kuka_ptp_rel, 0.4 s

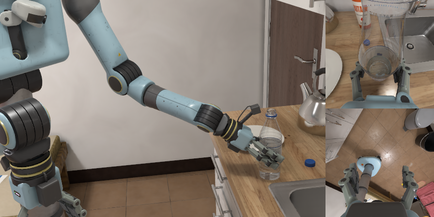R joints 29 0 86 0 -115 0, 516 -241 189, 0 0 -100, 0 -100 0, 104. L joints 16 11 63 -35 -36 -123, 606 449 69, 68 48 -55, 57 -82 0, 66. Torso joints 703. Camera 1047 -493 644, -63 68 -37, 75 66 -8

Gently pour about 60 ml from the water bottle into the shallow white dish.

L: GRIP(53.6)
